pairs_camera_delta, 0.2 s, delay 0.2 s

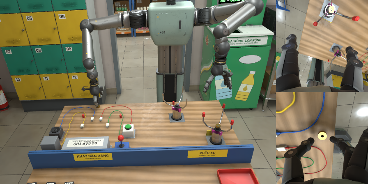R -298 78 1771, 6 86 51, 0 -52 86, 40, tips 0 -30 145, 23 101 131, 0 28 147, -23 102 130. L 444 -27 1359, 6 86 50, -95 20 -24, 126, tips 0 74 145, 23 -72 149, 0 -73 147, -23 -73 147. Base. Camera 996, -5 -86 -51

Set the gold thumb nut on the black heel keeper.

R: position x=+3 y=+17 z=+14 rotation rx=-0.3 ry=-0.1 rz=+0.2 grip=-5 thumb thumb_x=+0 thumb_y=+4 thumb_z=+0 index index_x=+0 index_y=+2 index_z=-2 middle middle_x=+0 middle_y=-4 middle_z=+0 ring ring_x=+0 ring_y=+1 ring_z=-1 | L: position x=+0 y=+0 z=+0 rotation rx=+0.0 ry=+0.0 rz=+0.0 grip=-27 thumb thumb_x=+0 thumb_y=-15 thumb_z=+0 index index_x=+0 index_y=+14 index_z=-3 middle middle_x=+0 middle_y=+16 middle_z=-1 ring ring_x=+0 ring_y=+17 ring_z=+0 | base forward=+0 left=+0 turn_left=+0.0
